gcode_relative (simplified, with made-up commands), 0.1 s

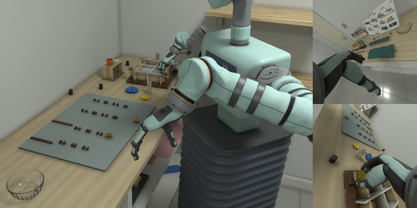R -36 -652 87, 0 0 -100, 100 6 0, 30, tips 11 17 104, 20 61 105, 5 60 105. L 483 314 362, 0 0 -100, -100 0 0, 81, tips 13 10 103, 18 -89 104, 3 -90 105. Base. Camera 754 893 828, -38 -79 -48, -91 42 2

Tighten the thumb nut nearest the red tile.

T1 G91 G1 X0.3 Y0.1 Z0.4 A0.0 B0.0 C0.0 S30.2
